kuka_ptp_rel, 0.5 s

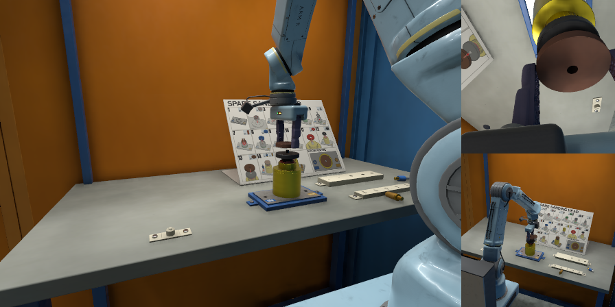R joints -13 23 -25 112 -2 56 56, 499 -52 151, 0 0 -100, -100 0 0, 56. Torso joints 520. Camera -29 265 229, 93 -31 -18, -32 -95 -1

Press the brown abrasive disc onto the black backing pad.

PTP_REL {A1 0.31, A2 0.81, A3 0.30, A4 0.69, A5 1.10, A6 -1.69, A7 -0.06}
GRIP(47.0)
